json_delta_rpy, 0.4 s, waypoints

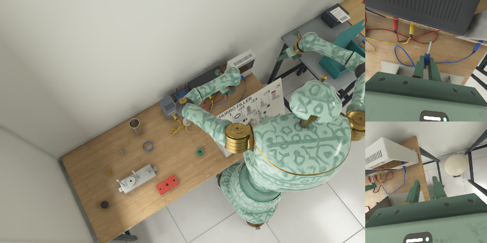R 569 -126 196, 20 41 -89, 42 -85 -30, 32. L 424 203 130, 10 6 -99, 45 -89 -1, 12. Base. Camera -342 442 1624, 38 1 -92, -9 -99 -5

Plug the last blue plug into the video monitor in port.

{"right": {"position": {"x": 0.3, "y": -0.3, "z": -0.1}}, "left": {"position": {"x": 31.4, "y": -51.7, "z": -75.3}, "rotation": {"roll": 4.1, "pitch": -7.8, "yaw": -0.5}, "grip": 0.00}, "base": {"forward": 0.2, "left": 0.1, "turn_left": 0.0}}
